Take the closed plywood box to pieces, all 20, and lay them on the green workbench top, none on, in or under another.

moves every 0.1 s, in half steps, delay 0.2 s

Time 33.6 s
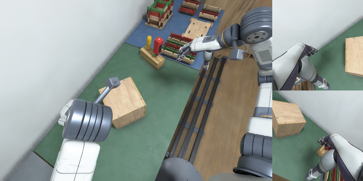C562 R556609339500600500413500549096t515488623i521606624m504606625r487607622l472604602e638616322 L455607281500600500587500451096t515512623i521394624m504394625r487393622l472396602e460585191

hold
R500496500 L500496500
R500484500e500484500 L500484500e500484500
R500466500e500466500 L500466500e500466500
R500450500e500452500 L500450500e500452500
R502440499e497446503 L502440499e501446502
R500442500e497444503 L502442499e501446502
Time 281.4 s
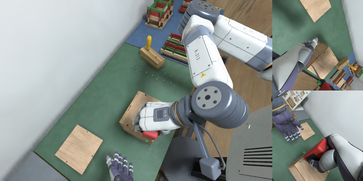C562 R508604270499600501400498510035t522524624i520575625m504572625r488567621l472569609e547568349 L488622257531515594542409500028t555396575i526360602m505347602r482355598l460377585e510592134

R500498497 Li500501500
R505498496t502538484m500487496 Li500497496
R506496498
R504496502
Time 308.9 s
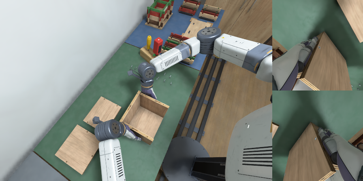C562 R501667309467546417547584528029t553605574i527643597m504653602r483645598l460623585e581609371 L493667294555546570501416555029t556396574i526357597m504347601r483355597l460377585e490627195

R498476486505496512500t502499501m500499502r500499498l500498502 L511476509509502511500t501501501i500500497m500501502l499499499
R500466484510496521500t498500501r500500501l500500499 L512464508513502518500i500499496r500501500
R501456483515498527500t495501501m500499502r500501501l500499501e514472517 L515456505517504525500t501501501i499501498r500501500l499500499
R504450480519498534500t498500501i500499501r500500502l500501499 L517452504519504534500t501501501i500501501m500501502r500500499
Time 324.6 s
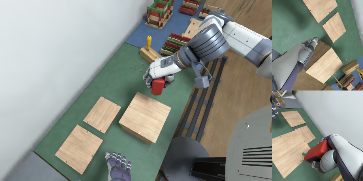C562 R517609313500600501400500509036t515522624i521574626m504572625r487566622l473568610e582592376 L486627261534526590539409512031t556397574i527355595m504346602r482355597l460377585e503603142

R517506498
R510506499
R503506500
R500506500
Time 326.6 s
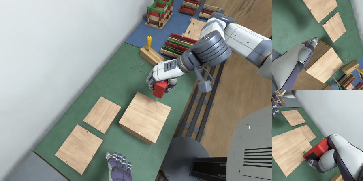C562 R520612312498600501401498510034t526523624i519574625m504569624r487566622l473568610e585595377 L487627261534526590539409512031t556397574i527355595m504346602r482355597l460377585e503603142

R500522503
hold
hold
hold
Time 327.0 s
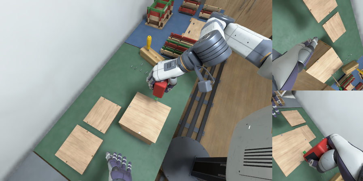C562 R520612312498600501401498510034t526523624i519574625m504569624r487566622l473568610e584595377 L487627261534526590539409512031t556397574i527355595m504346602r482355597l460377585e503603142

R500524503
R500522503
hold
R501522504
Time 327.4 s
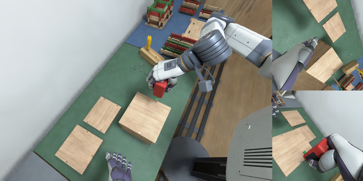C562 R520612312498600501401498510034t526523624i519574625m504569624r487566622l473568610e584594377 L487627261534526590539409512031t556397574i527355595m504346602r482355597l460377585e503603142

R501522504
R500522503
R500522503
R500522503
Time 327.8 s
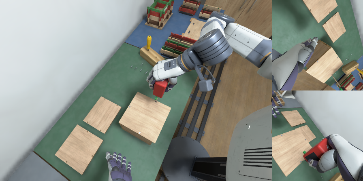C562 R520611312498600501401498510034t526523624i519574625m504569624r487566622l473568610e584594377 L487627261534526590539409512031t556397574i527355595m504346602r482355597l460377585e503603142

R500520503
hold
R500520503
hold
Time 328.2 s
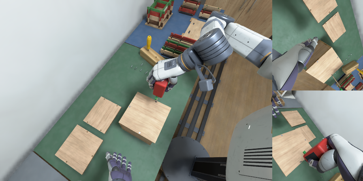C562 R520611312498600501401498510034t525523624i519574625m504569624r487566622l473568610e584594377 L487627261534526590539409512031t556397574i527355595m504346602r482355597l460377585e503603142

R500520503
hold
R500520503
R500520503
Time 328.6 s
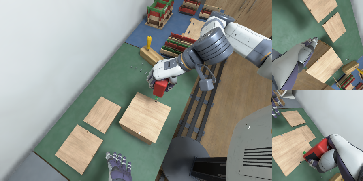C562 R520610312498600501401498510034t525523624i519574625m504569624r487566622l473568610e584594377 L487627261534526590539409512031t556397574i527355595m504346602r482355597l460377585e503603142

R500520503
R500520503
R500520503
R500520503
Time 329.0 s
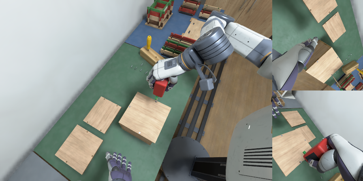C562 R520610312498600501401498510034t525523624i519574625m504569624r487566622l473568610e584593377 L487627261534526590539409512031t556397574i527355595m504346602r482355597l460377585e503603142

R500518503
hold
hold
hold
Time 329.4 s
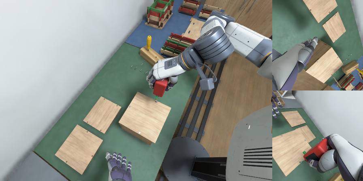C562 R520609312498600501401498510034t524523624i519574625m504570624r487566622l473568610e584593377 L487627261534526590539409512031t556397574i527355595m504346602r482355597l460377585e503603142

hold
hold
hold
hold
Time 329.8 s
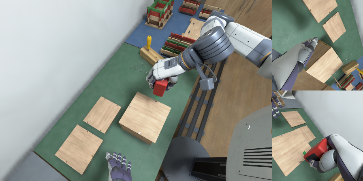C562 R520610312498600501400498510035t522523624i520574625m504570624r487566622l473568610e584593377 L487627261534526590539409512031t556397574i527355595m504346602r482355597l460377585e503603142

R501520504
R501518504
R500510503
R500502503
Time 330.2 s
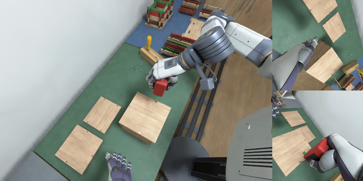C562 R520609312498600501400498510035t522523624i520574625m504570624r487566622l473568610e584593377 L487627261534526590539409512031t556397574i527355595m504346602r482355597l460377585e503603142

R497500503
R497498503
R499498498
R500496497
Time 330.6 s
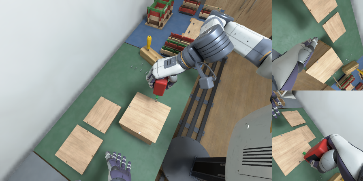C562 R520609312500600501400500510035t519523624i520574626m504572625r487566622l473568610e583593377 L486627261534526590539409512031t556397574i527355595m504346602r482355597l460377585e503603142

R503496497t503539484m500487496
R504496499
R504496502
R504496505
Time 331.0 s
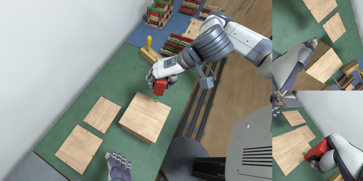C562 R520609312500600501400500509035t519523624i520575626m504572625r487566622l473568610e583592377 L486627261534526590539409512031t556397574i527355595m504346602r482355597l460377585e503603142

R500494506
R497496503
R495496497t504539484
R498496494
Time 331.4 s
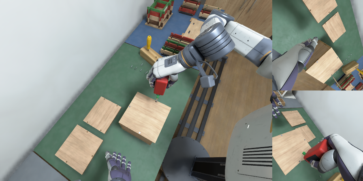C562 R520608313500600501400500509035t519523624i520575626m503572625r487566622l473568610e584592377 L486627261534526590539409512031t556397574i527355595m504346602r482355597l460377585e503603142

R500496494
R505496496
R504494499
R501490502
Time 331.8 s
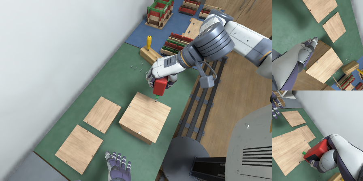C562 R520608312500600501400500509035t521523624i520575626m503571625r487566622l473568610e582592377 L486627261534526590539409512031t556397574i527355595m504346602r482355597l460377585e503603142

R500486503
R498482501
R500478500
R503478500
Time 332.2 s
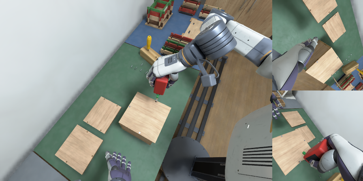C562 R520606312500600501400500509035t521523624i520574626m503571625r487566622l473568610e582591377 L486627261534526590539409512031t556397574i527355595m504346602r482355597l460377585e503603142

R512478508
R519480516t504539484
R517486514
hold
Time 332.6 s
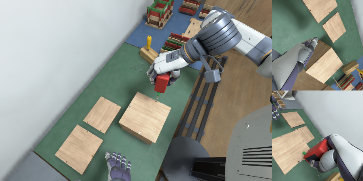C562 R522601314500600501400500509035t522523624i520575626m503571625r487566622l473568610e583589377 L486627261534526590539409512031t556397574i527355595m504346602r482355597l460377585e503603142

hold
hold
hold
hold
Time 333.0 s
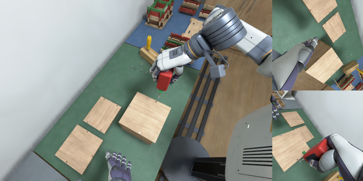C562 R523601315500600501400500509035t524523624i520575626m503570625r487566622l473568610e585588378 L486627261534526590539409512031t556397574i527355595m504346602r482355597l460377585e503603142

R512496524
R522496550
R535504581t499539484
R544518597498500501500e641506529
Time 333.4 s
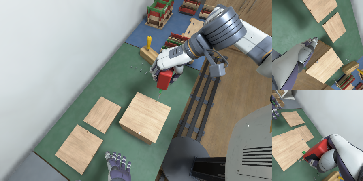C562 R525601320500600501400500509035t524523624i520575626m503570625r487566622l473568610e589589380 L486627261534526590539409512031t556397574i527355595m504346602r482355597l460377585e503603142

R548536604
R546548603
R544556600
R542558601
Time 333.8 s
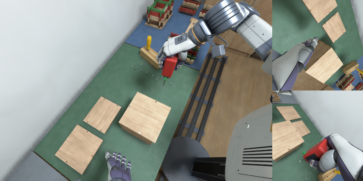C562 R532607337499600500400499509035t523523624i520575626m503571625r487566622l473568610e617590383 L486627261534526590539409512031t556397574i527355595m504346602r482355597l460377585e503603142

R545558601
R545558601
R545558601
R544558600498500501500
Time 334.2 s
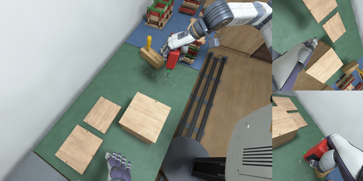C562 R541618356500600500400500509035t523523624i520575626m503571625r487566622l473568610e643585379 L486627261534526590539409512031t556397574i527355595m504346602r482355597l460377585e503603142

R544558600
R545558601
R544558600
R544558600
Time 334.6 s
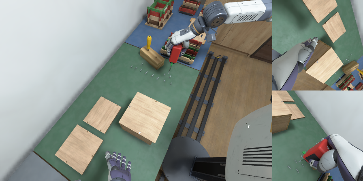C562 R549630375499600499400499509035t523523624i520575626m503571625r487566622l473568610e656577374 L486627261534526590539409512031t556397574i527355595m504346602r482355597l460377585e503603142

R541556597
R537554586
R525550560501500502500
R515546532t499538484m501488495
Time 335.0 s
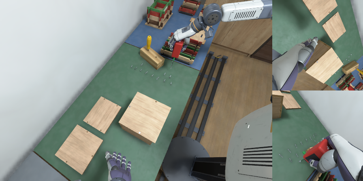C562 R558642395499600499400499509035t523523624i520575626m503571625r487566622l473568610e658574372 L486627261534526590539409512031t556397574i527355595m504346602r482355597l460377585e503603142

R505530509
R500518500
R495506491
R491502484
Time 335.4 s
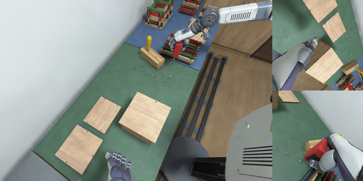C562 R559648398498600499400498509035t522523624i520575626m504571625r487566622l473568610e657575373 L486627261534526590539409512031t556397574i527355595m504346602r482355597l460377585e503603142

R488500476
R485500473
R484498472
R484498469
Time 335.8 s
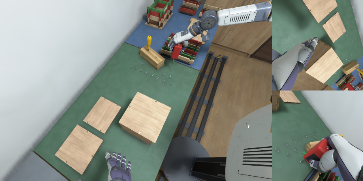C562 R557648395499600500400499509035t522523624i520575626m504571625r487566622l473568610e657576373 L486627261534526590539409512031t556397574i527355595m504346602r482355597l460377585e503603142

R484494469
R483484467
R479460463
R476442460
